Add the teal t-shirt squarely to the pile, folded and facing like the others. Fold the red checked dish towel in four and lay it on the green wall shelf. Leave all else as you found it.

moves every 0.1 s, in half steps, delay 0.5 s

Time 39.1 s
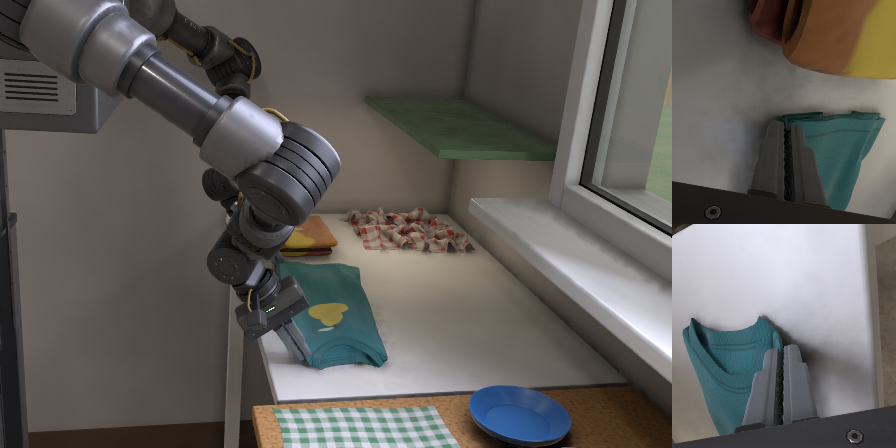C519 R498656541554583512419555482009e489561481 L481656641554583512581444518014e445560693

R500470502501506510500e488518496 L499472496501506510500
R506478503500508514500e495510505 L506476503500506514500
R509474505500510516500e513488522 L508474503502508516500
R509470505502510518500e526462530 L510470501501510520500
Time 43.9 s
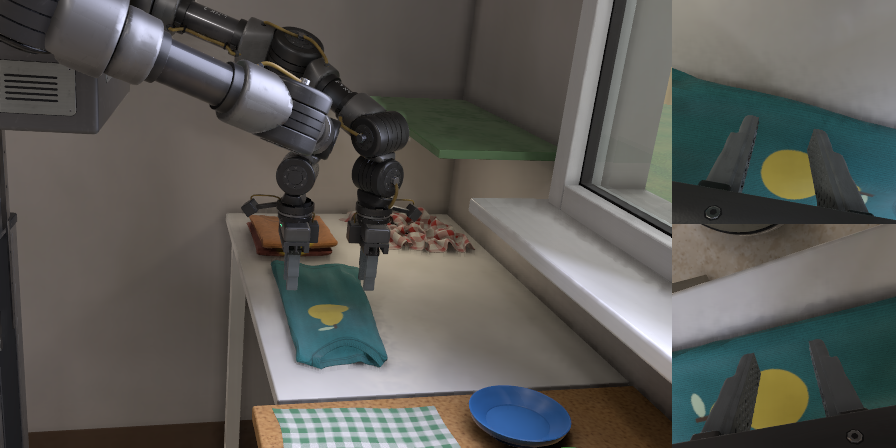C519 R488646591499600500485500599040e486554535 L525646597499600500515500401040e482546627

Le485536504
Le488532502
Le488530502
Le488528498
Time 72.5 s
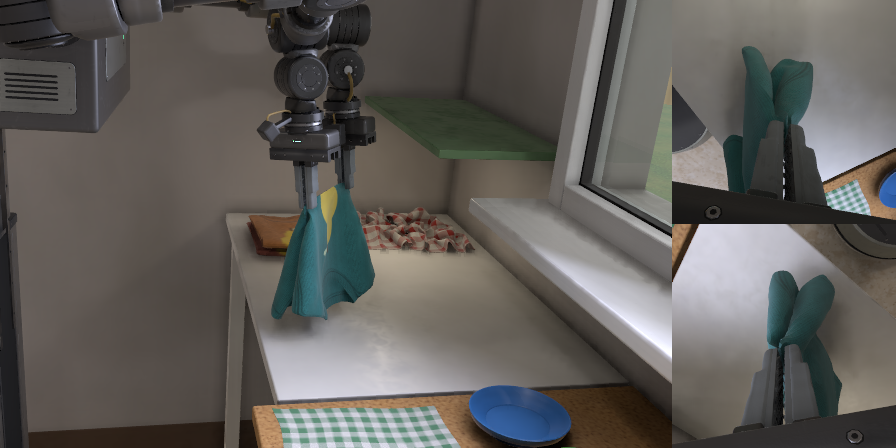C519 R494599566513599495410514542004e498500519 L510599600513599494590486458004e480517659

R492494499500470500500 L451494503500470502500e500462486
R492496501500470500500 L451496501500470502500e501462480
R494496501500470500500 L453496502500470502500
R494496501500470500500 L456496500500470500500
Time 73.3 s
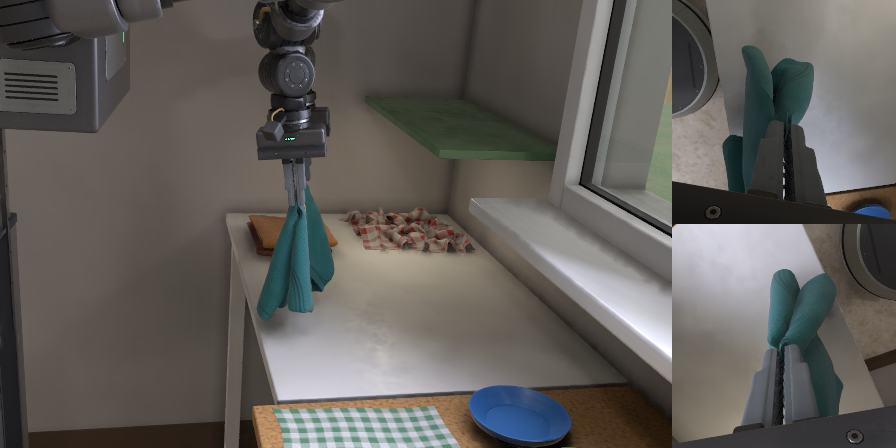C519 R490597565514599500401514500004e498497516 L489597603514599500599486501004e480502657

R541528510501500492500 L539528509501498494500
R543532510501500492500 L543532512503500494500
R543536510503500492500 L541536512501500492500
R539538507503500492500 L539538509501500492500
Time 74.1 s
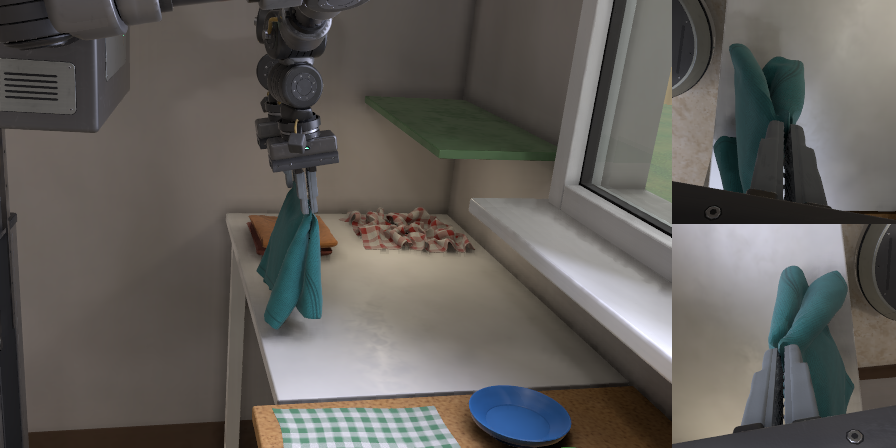C519 R497602567518598504404518479004e499501515 L488602604518598504596482521004e481502653

R539544509503500492500 L539544511503500492500
R539542509503500490500 L539542507501500490500
R539542507503500490500 L539540507501500492500
R541542510501500492500e498530514 L541542510501500492500
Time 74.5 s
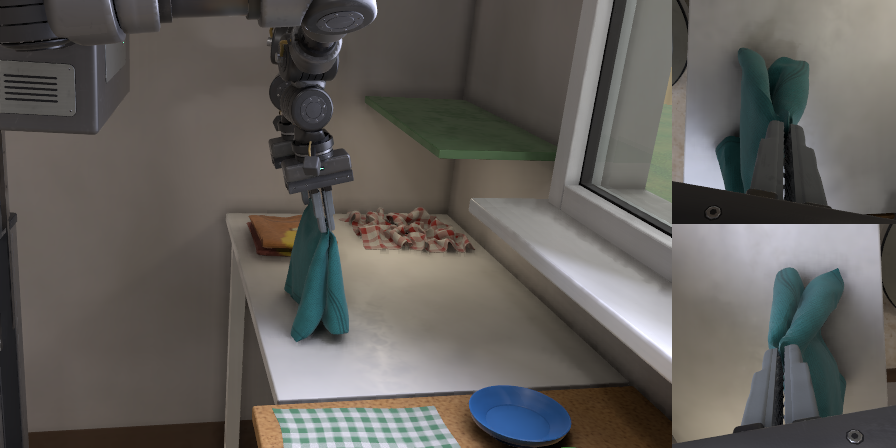C519 R504610569523597505405524479004e499508516 L496610606523597505595476521004e482511654

R541542508501500492500 L541542510501500492500
R541540510501500492500 L541542510501500490500
R539540509503500490500e498544500 L539540509501500490500
R541542510503500490500e497556495 L539542509501500490500
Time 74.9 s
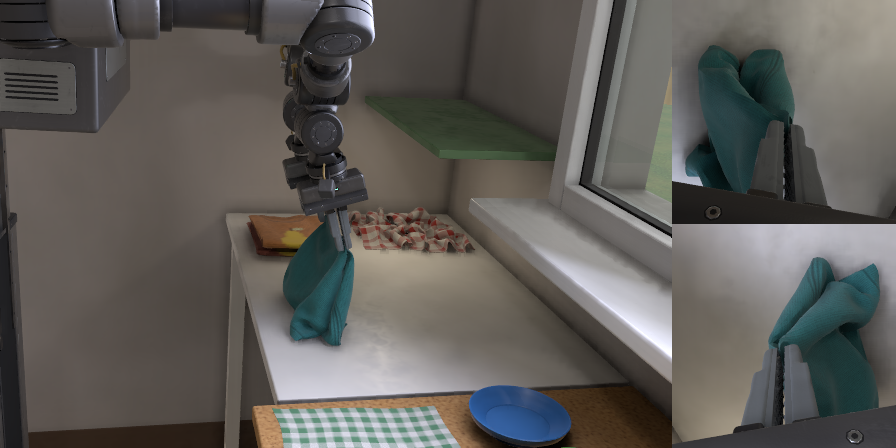C519 R513619571528596506406529480004e500515518 L504619608528596506593471521004e482518654

R539542507503500492500 L539542507501500492500
R541542508501500492500 L541542508501500492500
R541542510501498492500e489550505 L541542510501500492500
R539542509501498490500e488556500 L541542510501500492500
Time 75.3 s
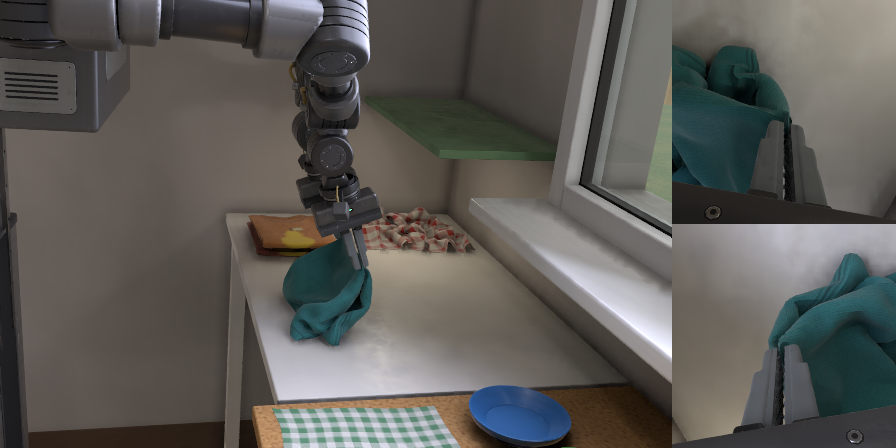C519 R521627573533594507408534480004e499522520 L513627610533594507592466520004e482525653

R539542509503500490500 L539542509501500492500e493544493
R539542509503500492500 L539542507503500490500e491548495
R541542510503500492500e482552512 L539542509501500490500
R539542509501500492500e478554515 L541540510501500492500
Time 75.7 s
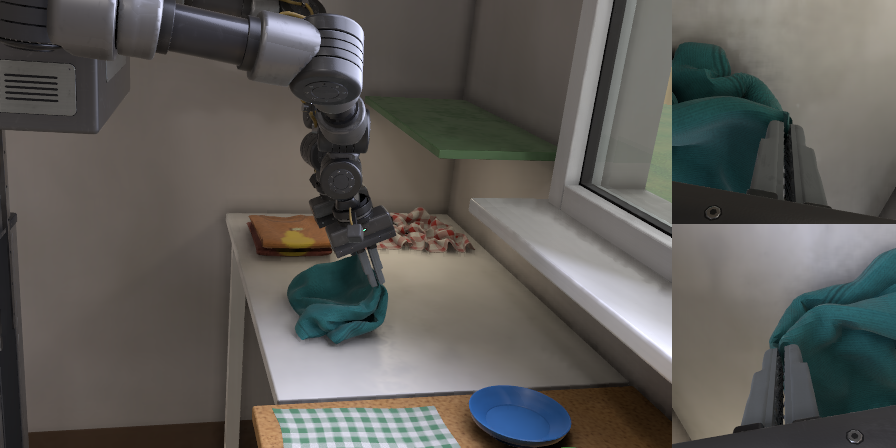C519 R529636574538592508410539481004e498532521 L521636611538592508590461520004e482532652

R539544507501500490500 L541542510501500492500
R537538509503500492500 L537538507501500492500
R524524505503500494500 L522526505501500494500
R510510503 L510510503e494516499
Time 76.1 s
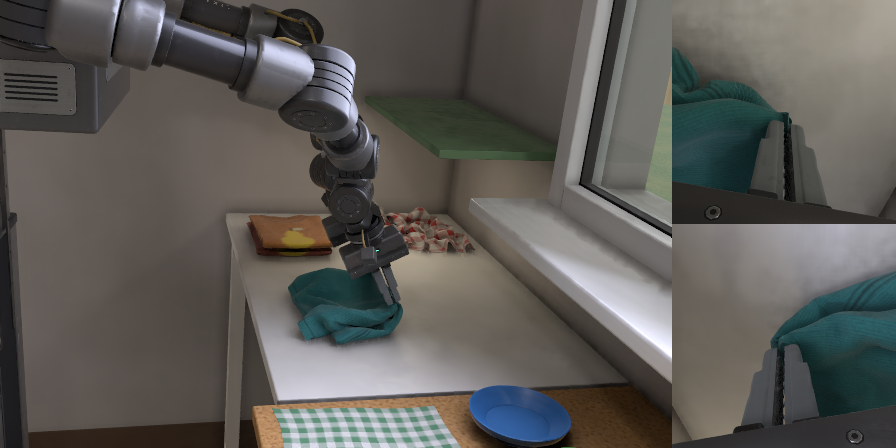C519 R538645576543590510413545481004e494545523 L530646613544589510587455519004e480543649

hold
hold
hold
hold
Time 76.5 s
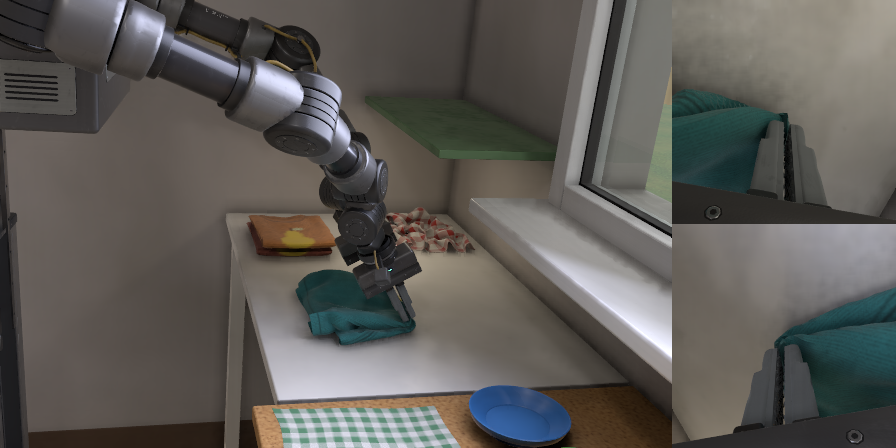C519 R545653578548587511415549481004e490553527 L537653615548587510585451519004e479548646

hold
R500498500500500500514 L500498500500500500514
R500494500500500500516 L500494500500500500516
R500482500 L498484500
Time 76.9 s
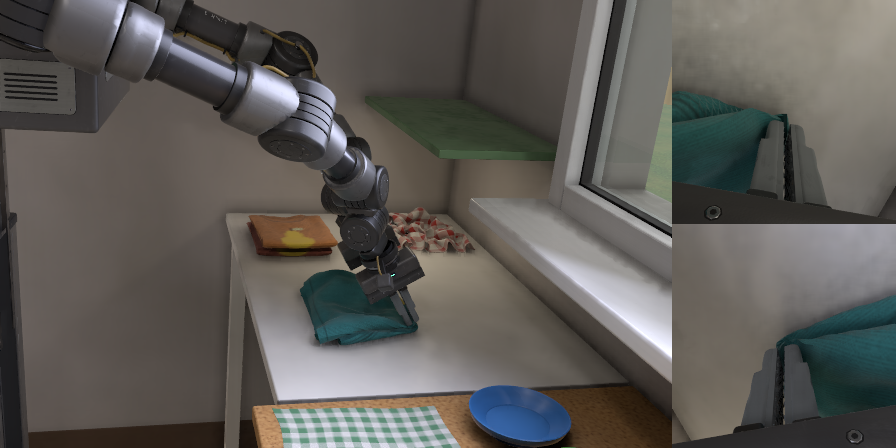C519 R546654578549587511415550481004e489554528 L538654615549587511585450519004e478550646

R496468499500500500515 L496470499500500500506
R492448499 L492446497
R486434496498500500508 L486432496500502500508
R474448486497496506500 L472448500501506506500
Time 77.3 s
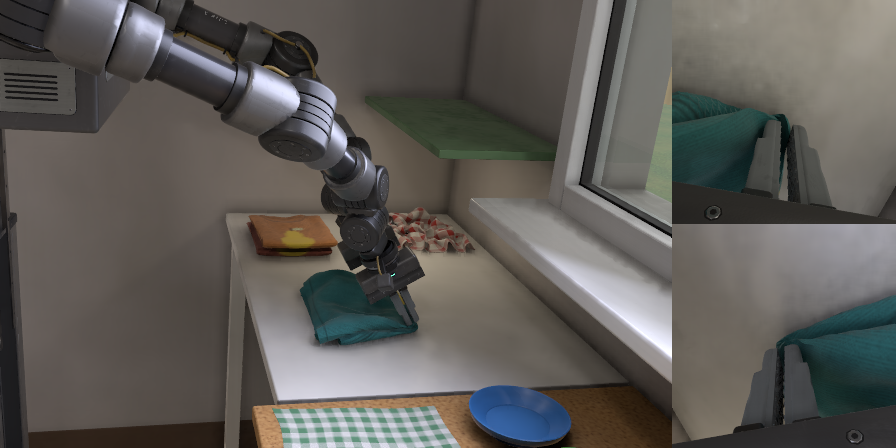C519 R546654578549587511415550481011e490554528 L538654615549587511585450519020e478550646

R461472477494490511500 L455474504500508512500e503466523
R448490467492486517500 L438490508502512518500e498472528
R439492461489484519500 L428490506501516520500e496474532
R427490456489482523500 L416488509501518524500e493476537
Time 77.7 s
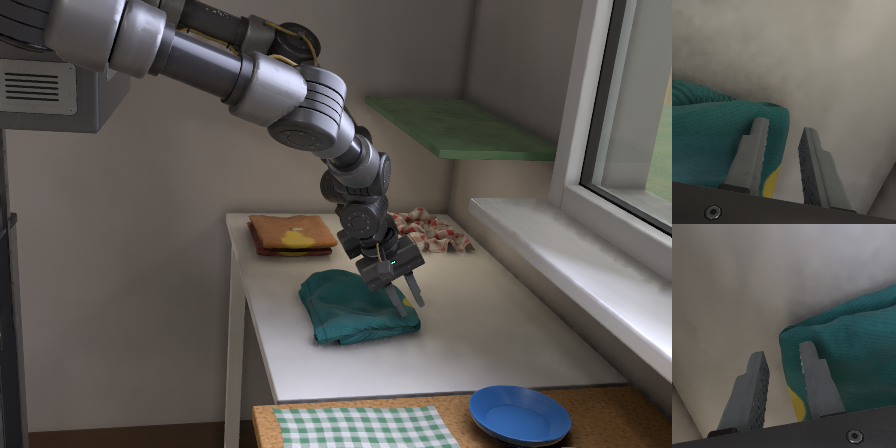C519 R545645578549587511415550481034e494546523 L537645615549587510585450519034e479543650

R424488453489482523500 L410488510500518526500e493474535
R420488451489482525500 L408486510500520528500e493472533
R422488451489480525500 L408488510500520528500
R426488452489480525500 L414488511500518526500
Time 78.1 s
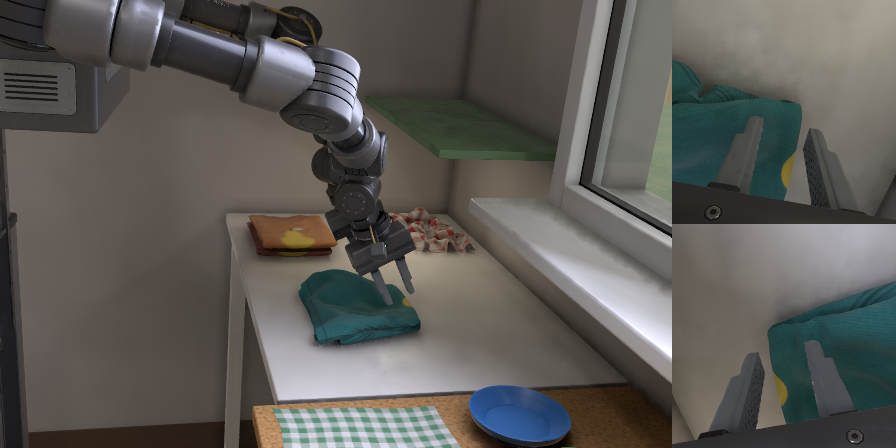C519 R536640572540591510413541472034e497540516 L526640616540591507591459511034e479537656

R431488454489482523500 L418488509501518524500
R439490461489486519500 L430490507499516520500
R449492471492488515500 L443492506500512516500
R470496482494492511500 L465496505500506512500
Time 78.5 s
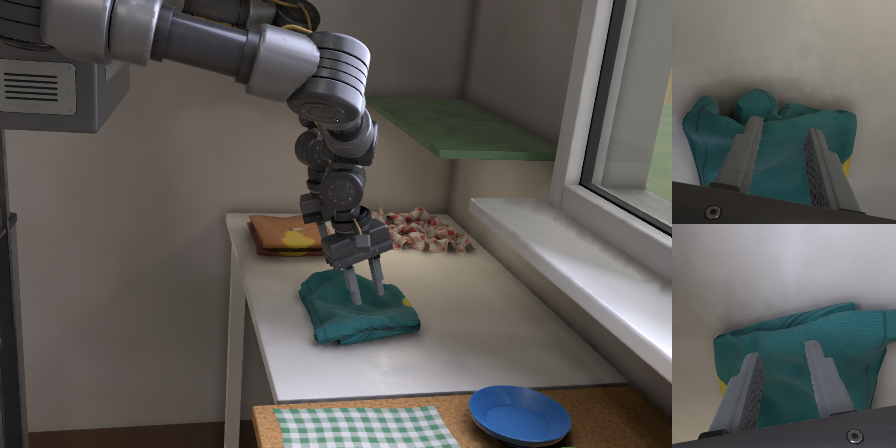C519 R520638563524597507413525458034e500535508 L508638618524597503597476499034e478532663

hold
hold
R500500500
hold
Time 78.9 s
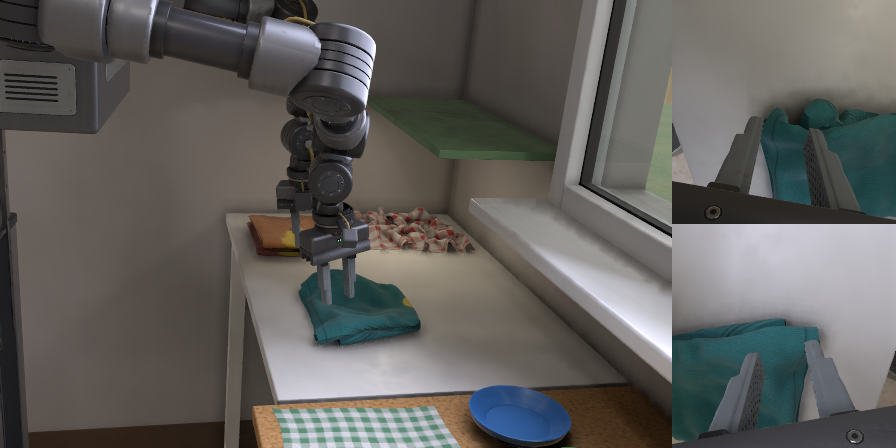C519 R509636556512599503415512449034e500532503 L495636620512599502599488489034e477530666

R498502502500494500503 L500502498500506500506
R498506502500484500500 L501506496500516500500
R499510504498478500500 L503510494500524502500e506496489
R499510504498474502500 L503510494500526502500e506496487
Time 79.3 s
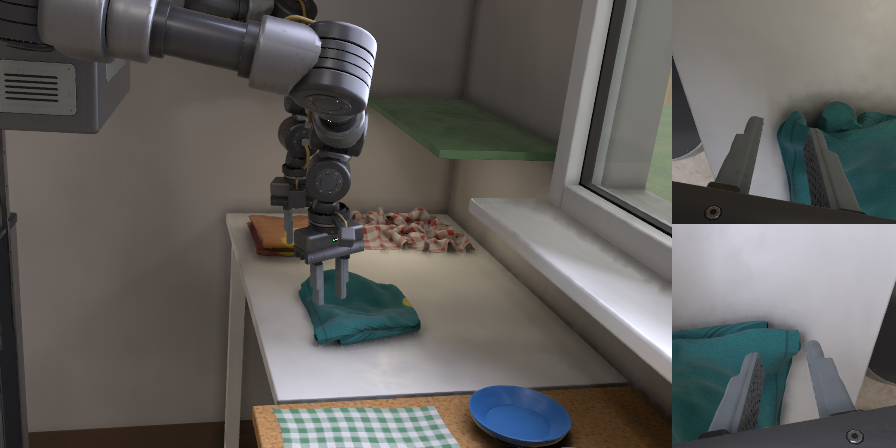C519 R507636554508600502416508446034e501532502 L492636620508600502599492487034e476530667

R499510506498472502500 L503510494500528502500e503500492
R497510504500474502500 L501510496502528500500
R497512506500474502500 L503510494502526500500
R497510504500474502500 L503510492500526502500
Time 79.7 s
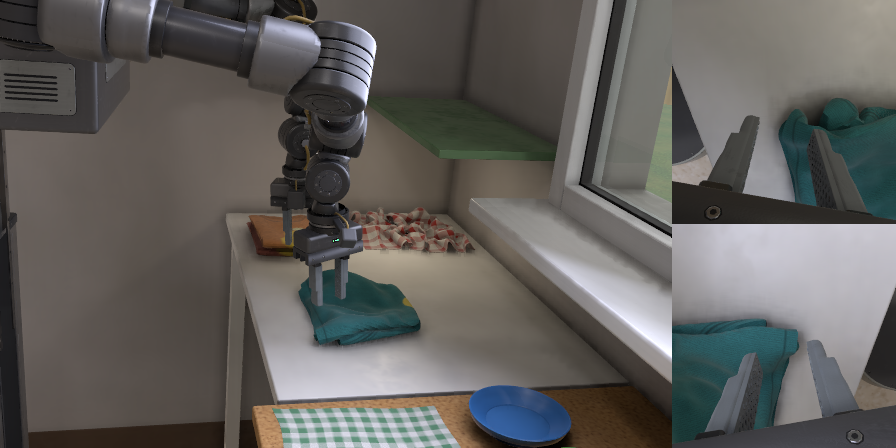C519 R506637554508600502421508439037e501532503 L492637620508600501597493478040e477530667

R497510504498472500500 L503510492500526502500
R499510504498472500500 L503510494502528502500
R499510506498472502500 L503510494502528502500e498516498
R497510506500474502500 L503510494500526502500e496522501
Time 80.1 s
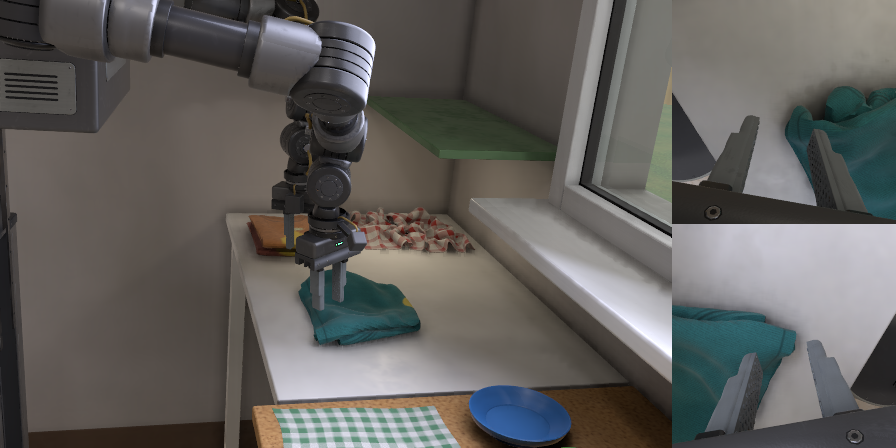C519 R506638555506600502432506427037e500532505 L493639619507600501592494462040e477530665

R497512504500474502500e498514502 L503510496500526502500
R497512504498474502500e497514504 L503510496500526500500
R497510504498474502500e497510506 L503510492502526500500
R497510504498474500500e498502514 L503510494502526502500
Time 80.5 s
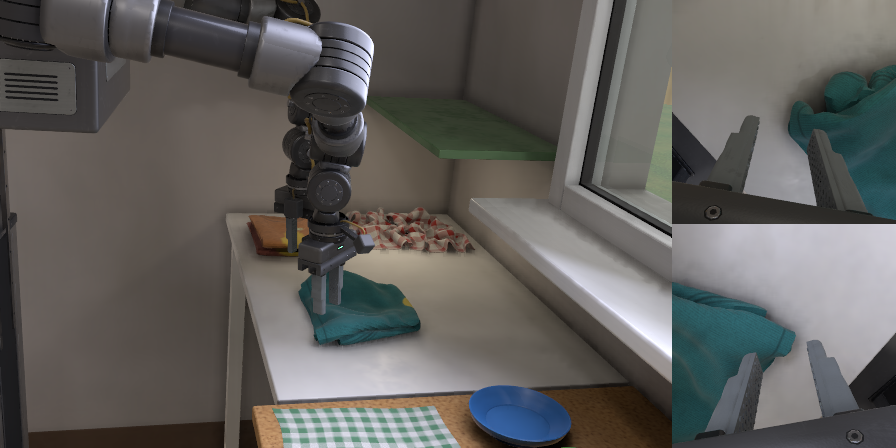C519 R506641556505600502447505415037e500533506 L493641617506600500584495445040e478531663

R499510504498474500500e497506508 L503510494500528502500
R499510504498472502500e498516502 L503510494500528502500e497518495
R497510506500472502500e496518499 L503510494500526502500e496522499
R497512504500474502500 L503512494502526502500
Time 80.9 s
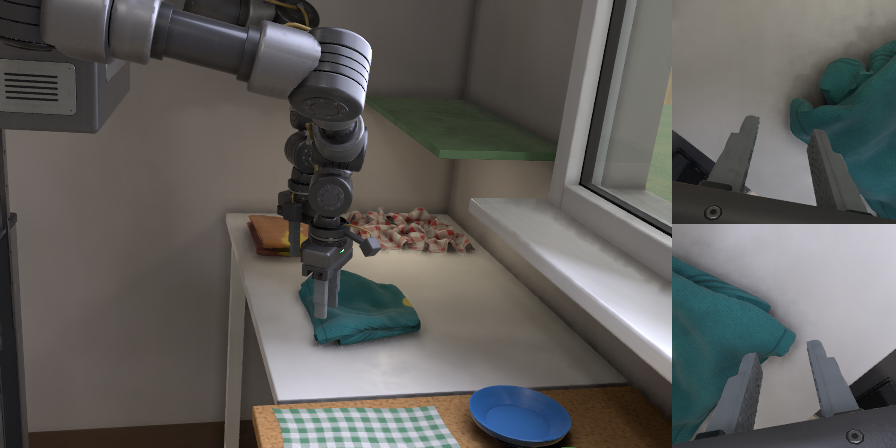C519 R506643557503600502464503407037e500534508 L494643616504600499572496431040e478534663

R499510504500474502500 L503512494502526502500
R499510504498474502500 L503510494500526500500
R499510504498474500500 L503508494500526500500
R497510504498474500500e497514506 L503510496500528502500e499514494
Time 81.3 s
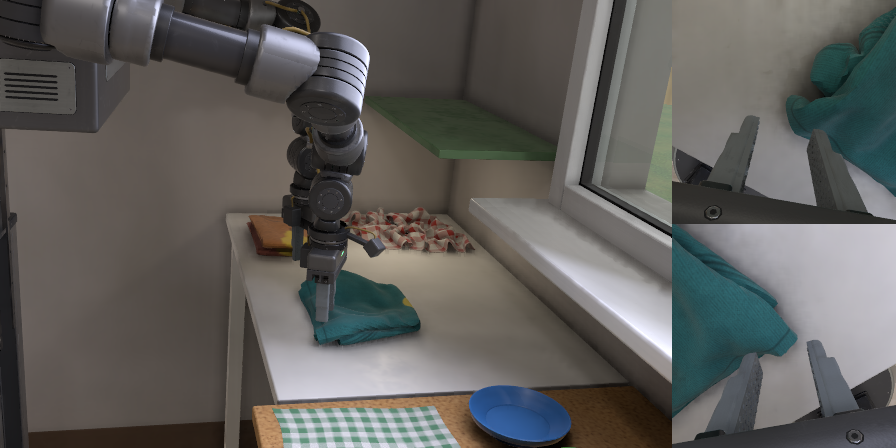C519 R505645558502600501482502402037e499536509 L494645615503600499558498418040e478535660

R497510504500474502500e496518501 L503510494502528502500e499520494
R497510504498472502500e495514505 L503512494502526502500
R499514504498478500500e495510509 L503514494500520500500
R500522502500488500500e495516509 L500522498
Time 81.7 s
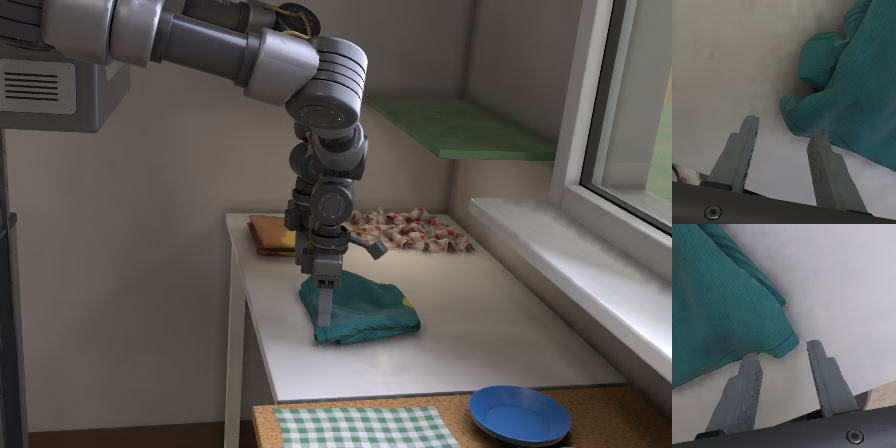C519 R505647559501600501503501400037e498538512 L495647614501600499540499408040e479537658

R500530500e493524505 L498528500500504500500
R500532500e490534499 L500532500
R500532500e488538496 L500532498
R500530498 L500532500
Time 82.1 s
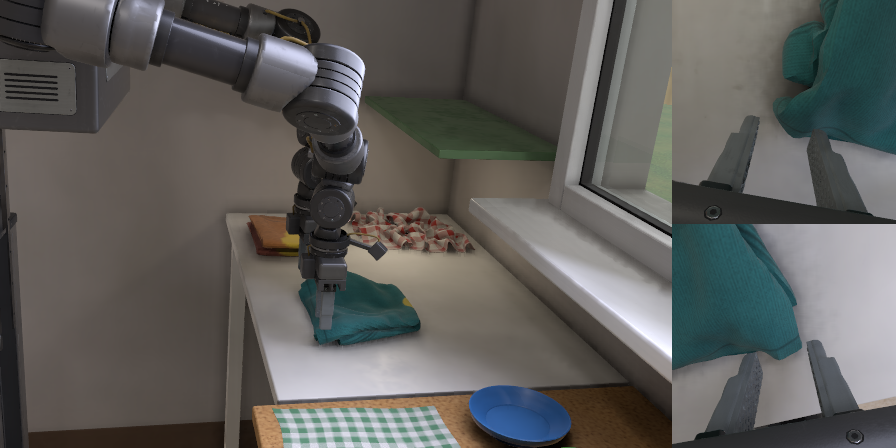C519 R505650560500600500520500402037e498541513 L496650613500600500523500403040e479540656

R498524500500500500497 L498524500
L498512500
R500504500
hold
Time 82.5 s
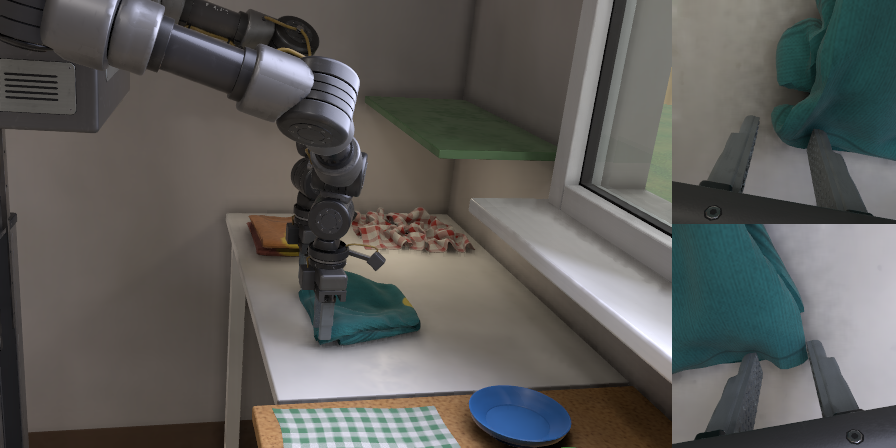C519 R505655560500600500522500402037e496545514 L496655613500600500521500402040e478543655

hold
hold
R500504498498500500503
hold
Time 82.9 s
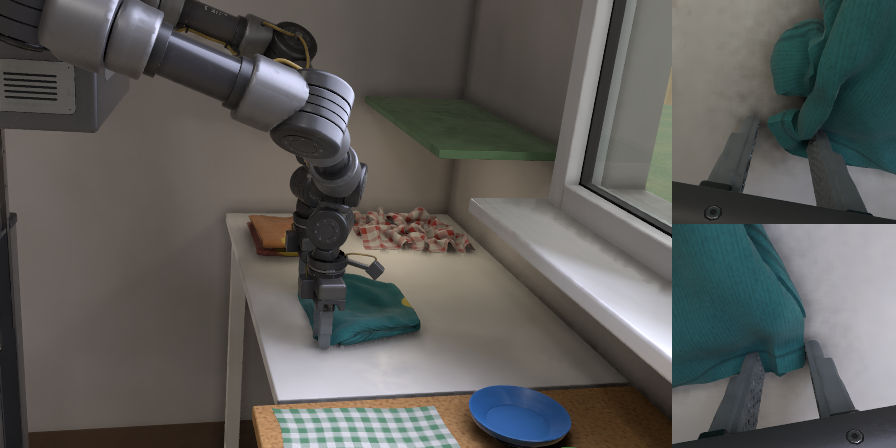C519 R505659560500600500522500402034e495549514 L496658613500600500521500402040e478546654

hold
R500504498500502500493 L500506500502500502490
R500504500
hold
L497506504500500500497
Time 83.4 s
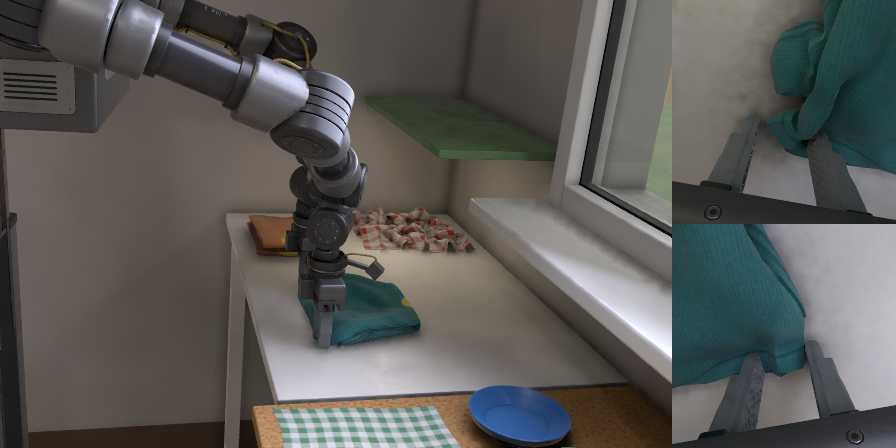C519 R505659560500600500522500402034e495549514 L496658613500600500521499402040e477546654

hold
hold
R502504498498500500493 L499506504502500500494
hold
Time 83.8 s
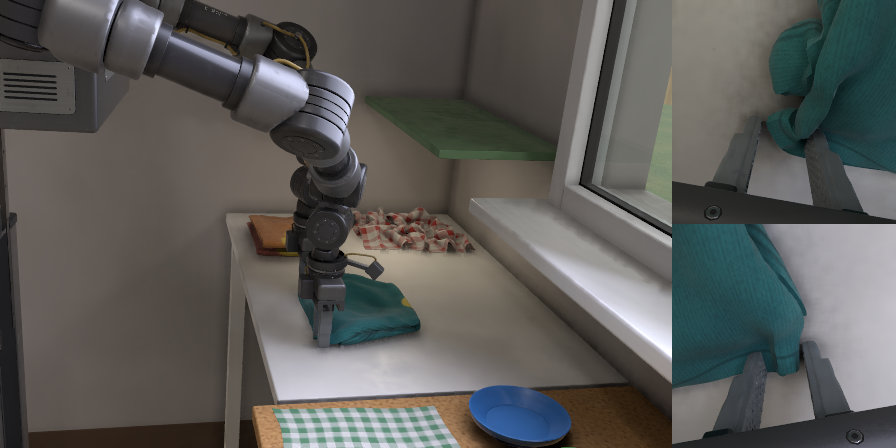C519 R504659560500600501521501402028e495549514 L496658612500600500521500402030e478546653

hold
hold
R501504496498500500493 L499506504502498502492
hold
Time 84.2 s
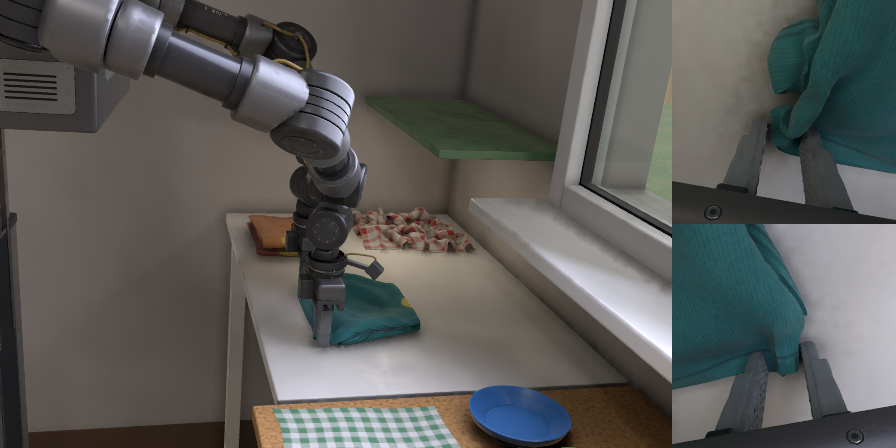C519 R504659560500600501521501402028e495549514 L496658612500600499521499402027e477546654

hold
L499506506502500500500
R503504496500500500494 L499506506502500500495
hold
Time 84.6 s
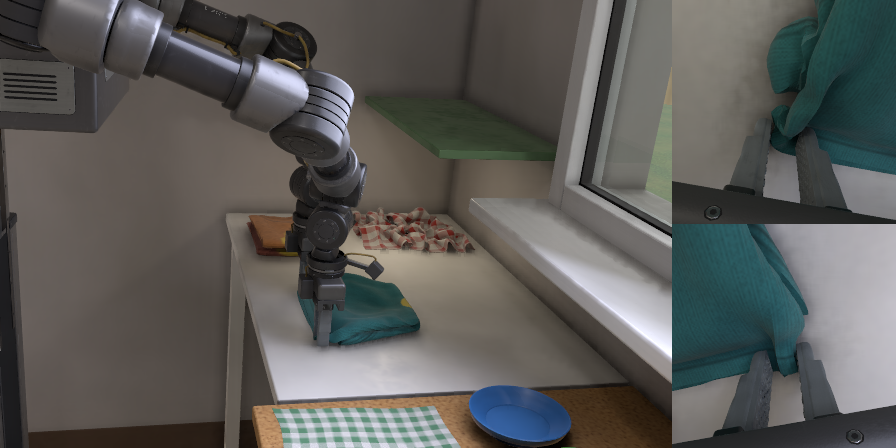C519 R504659560500600500521500402015e495549514 L496658612500600499521499402015e477546654

hold
hold
L499506506502500500495
hold
hold
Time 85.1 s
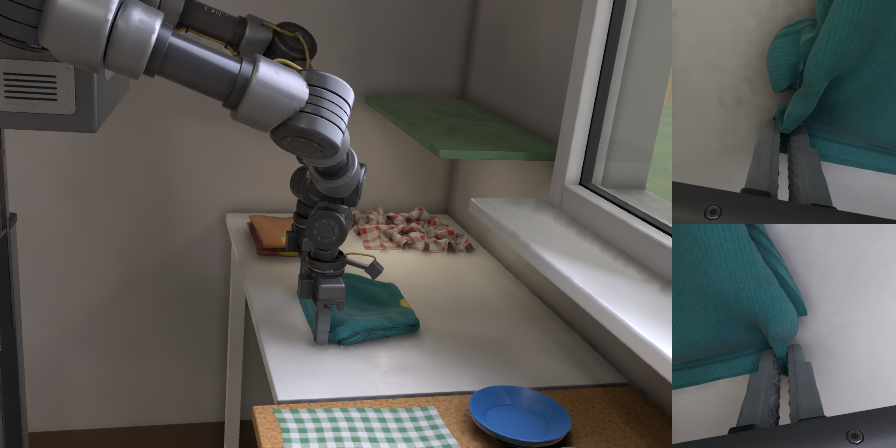C519 R504659560500600501522501402008e495549514 L496658612500600499522499402008e477546654

hold
hold
hold
hold
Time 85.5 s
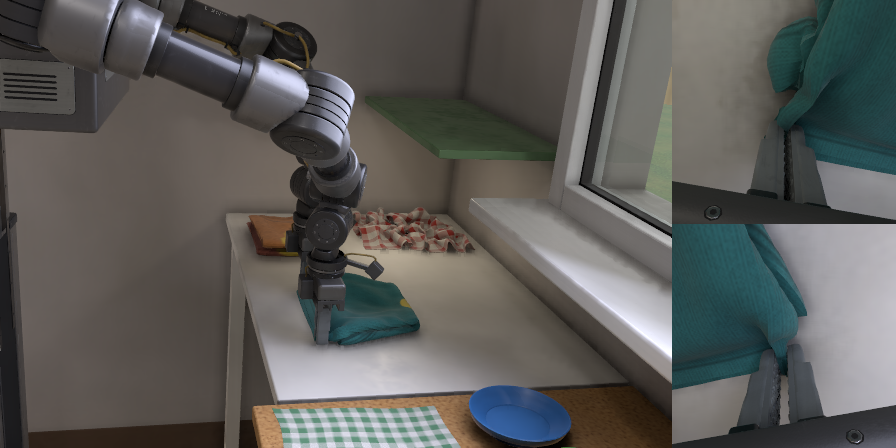C519 R504659560500600501522501402008e495549514 L496658612500600499521499402003e477546654

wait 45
R506490499 L503494505
R512476500 L507480505
R518460502498500500495 L513464506
R518452502 L515452506
R520446505 L515446506
R520444505 L518442504
R522442505 L519442507
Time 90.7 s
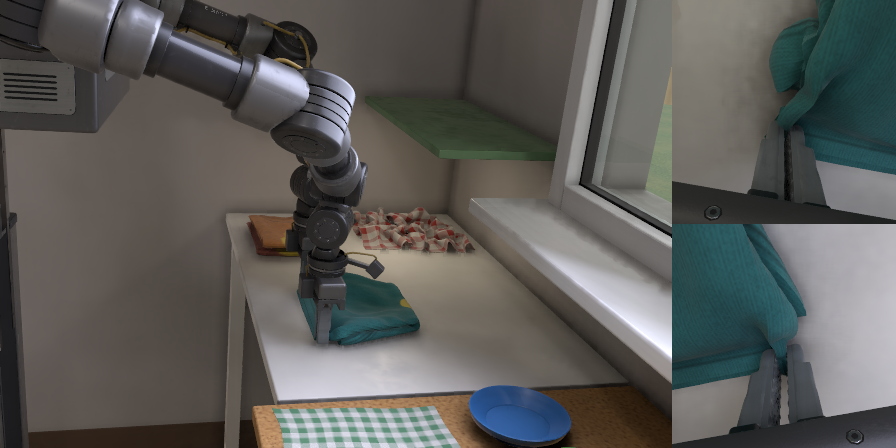C519 R505657560500600501522501402007e495549514 L496657613500600500521500402003e478546654

R522444505 L519444507
R522446505 L519446507
R520448505 L518448504
R518456502 L513456506e506462499
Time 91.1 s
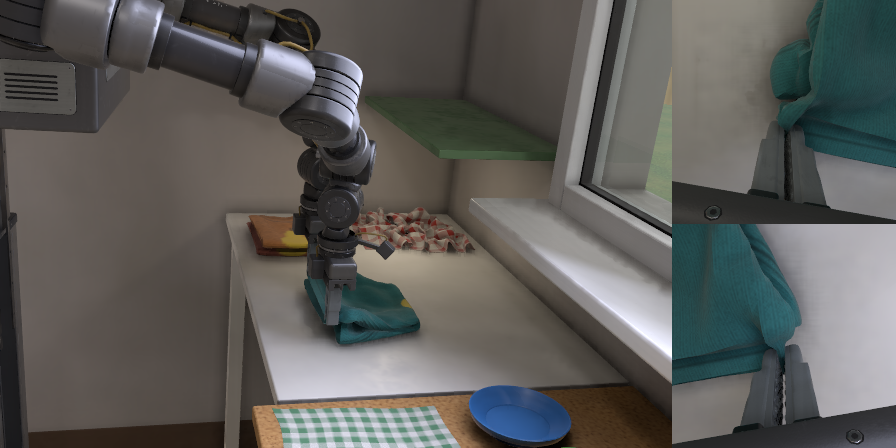C519 R509646561500600500522500402005e498540513 L500646614500600500521500402003e479538657

R514464502 L512464504e504470501
R508480499 L506478503e502480500
Le500492502
hold
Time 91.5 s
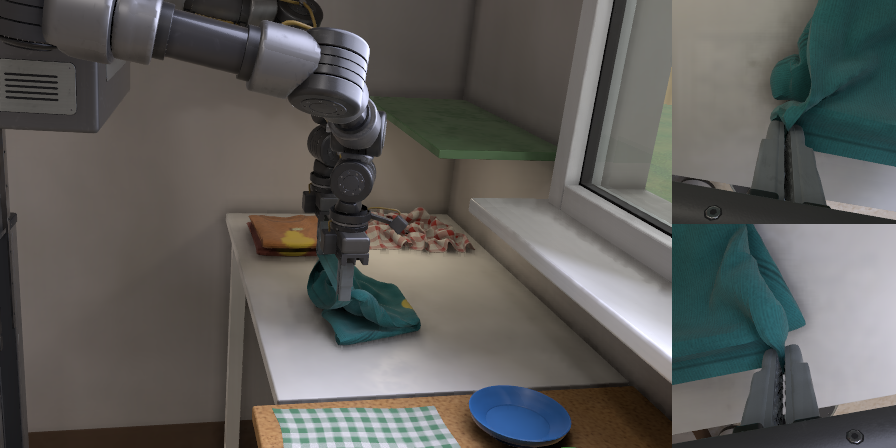C519 R513637562500600500522500402005e499535512 L503637615500600500522500402003e480532658

hold
R500500500
hold
hold
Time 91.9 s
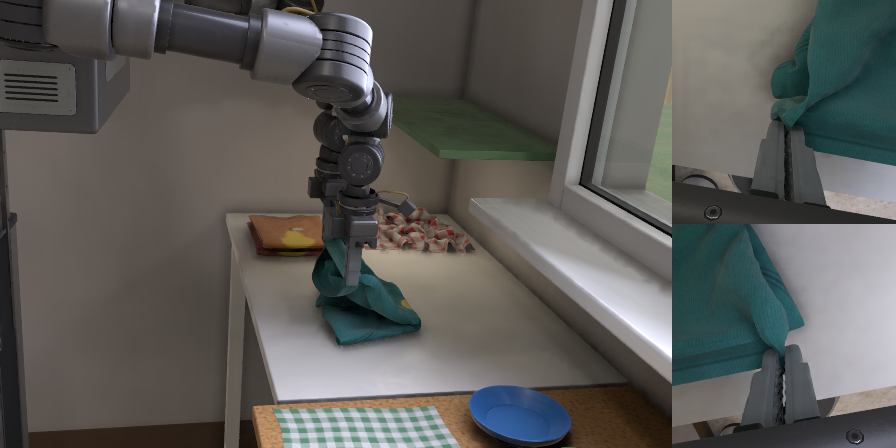C519 R516630562500600500522500402005e500529512 L505630616500600500522500402003e480525659

hold
R506480501 L506480501
R514458504500502498500 L512460502500500498500
R518444504 L516446504
R516446504500500498500e502456500 L514448504502500498500
R518448502501498496500 L516446504503500496500
R518448504 L516446504
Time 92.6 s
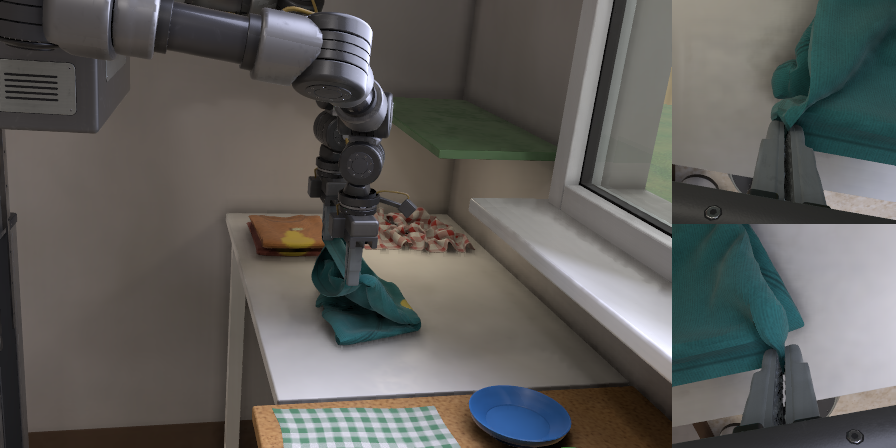C519 R516630562500600500522500402005e500529512 L505630616500600500522500402003e480525659

R518448502500500498500 L514448504500500498500
R518446504500502498500 L516448504500500498500
R518448504501500496500 L516448504501500496500
R516448504 L512448502
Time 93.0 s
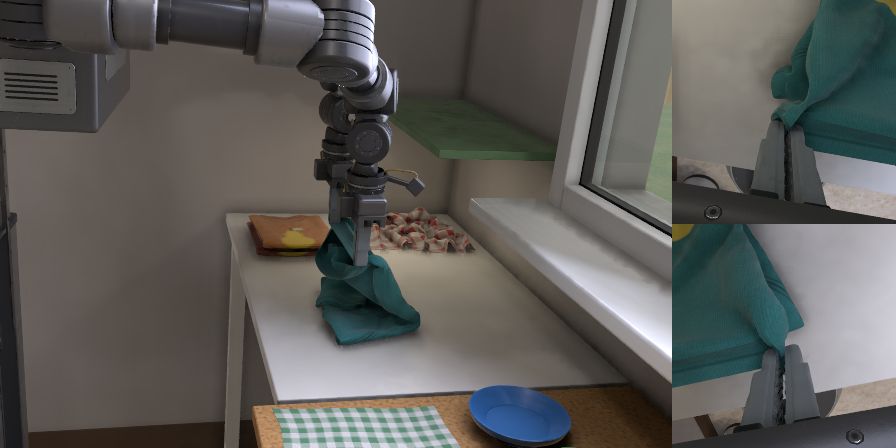C519 R519620563502600501521500402005e501523512 L508620616502600500522500402003e480519660

R500452498500500498500 L498450500502500498500
R484452496 L482454496
R473456492500500498500 L475456495502500498500
R473456492 L473456494
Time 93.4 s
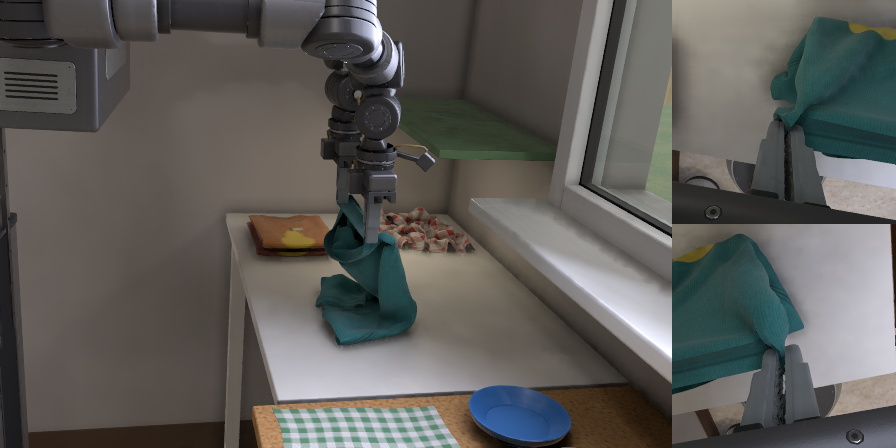C519 R523610564504600501521500402005e501515511 L511610617504600500521500402003e479512661

R473456494498500498500 L473456494500500498500
R473456494e493454491 L473458494
R473458494500500498500e489444490 L473458494500500498500e489464507
R473456492e489448488 L472456496e487462504
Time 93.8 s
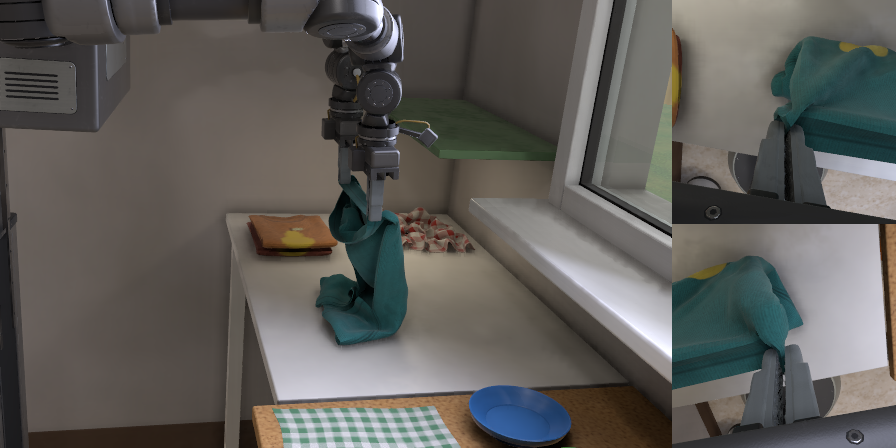C519 R522600564505600502522500402005e501509509 L510600617505600501521500402003e478505662

R473456492 L473454494
R471456492500500498500 L473456494
R473456494 L473456492502500498500e486452500
R475456495e487454492 L473458494e483444494
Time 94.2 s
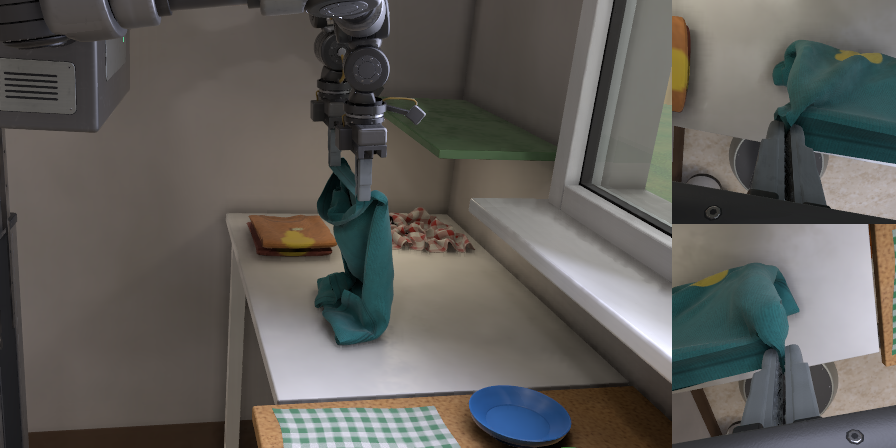C519 R516590562507600502522500402005e499498506 L504590615507600501521500402003e476497665

R473454494e482444496 L473456494e481446493
R471456492500500498500e481448493 L471456494500500500500e482458502
R473456492 L471454494500500498500
R475460495 L475458495
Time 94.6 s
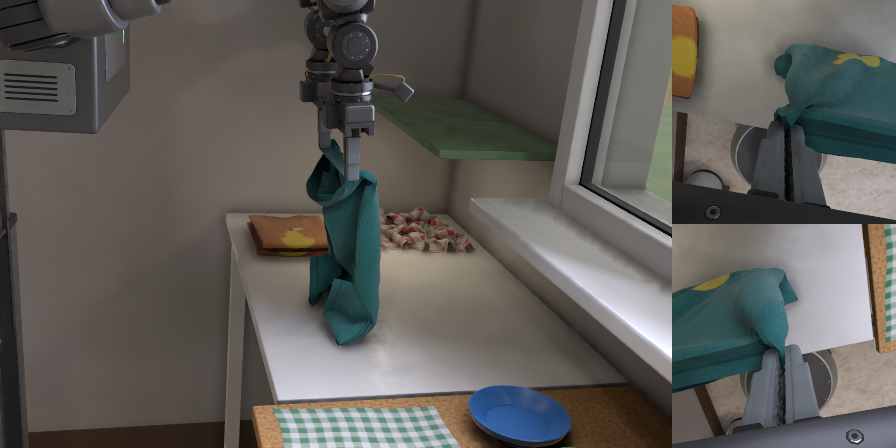C519 R510582561509600502522500402005e498491503 L499582614508600502522500402003e473490666

R484474496 L484474496
hold
hold
hold
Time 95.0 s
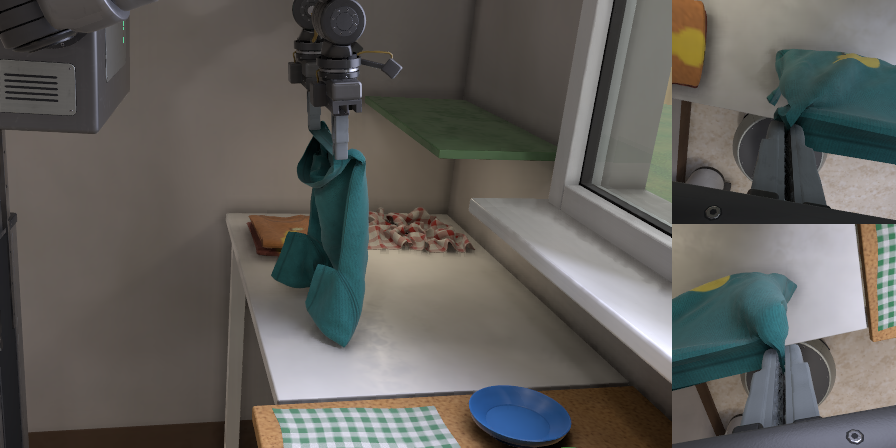C519 R505573560510599503522500402005e494481501 L493573613510600502521500402003e469480665

R500500500
hold
R496498499
hold
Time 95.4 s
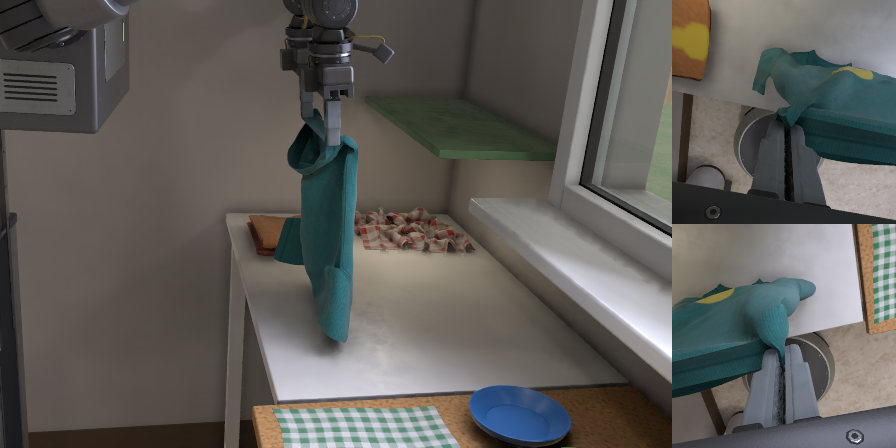C519 R503569559510599503522500402005e493479500 L491569612510599502521500402003e468478665

hold
hold
hold
hold
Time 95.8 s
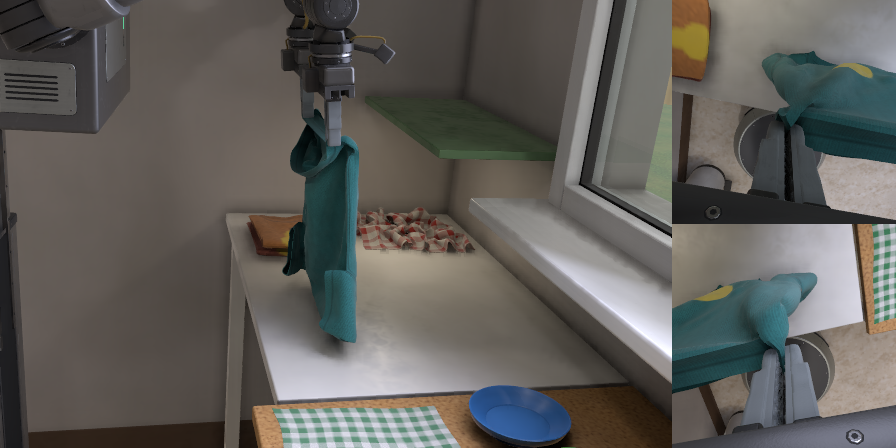C519 R503569559510600502522500402005e493479500 L491569612510600502521500402003e468478665

hold
R500498500
R500492500e500490502 L500492502e500490500
R500478500e500476502 L500478502e500476500
